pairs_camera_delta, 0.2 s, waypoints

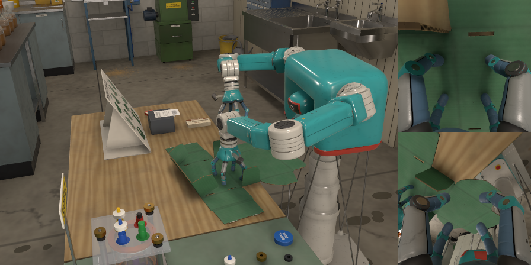R 145 -48 1626, 10 99 5, 98 -10 16, 62, tips 0 -38 123, 38 0 123, 0 38 123, -38 0 123. L 107 156 1450, 3 90 44, -39 41 -82, 85, tips 0 49 123, 49 0 122, 0 -50 123, -49 0 123. Base. Camera 777, -3 -90 -43

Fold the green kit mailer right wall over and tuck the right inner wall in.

R: position x=+0 y=+0 z=+0 rotation rx=-0.3 ry=+0.7 rz=+0.5 grip=+1 thumb thumb_x=+0 thumb_y=-1 thumb_z=+0 index index_x=+0 index_y=+0 index_z=+0 middle middle_x=+0 middle_y=+0 middle_z=+0 ring ring_x=-1 ring_y=+0 ring_z=+0 | L: position x=+3 y=+13 z=+1 rotation rx=-0.5 ry=+0.1 rz=+0.1 grip=-2 thumb thumb_x=+0 thumb_y=+0 thumb_z=+1 index index_x=-1 index_y=+0 index_z=+1 middle middle_x=+0 middle_y=+2 middle_z=+0 ring ring_x=+1 ring_y=+0 ring_z=+0 | base forward=+0 left=+0 turn_left=+0.1
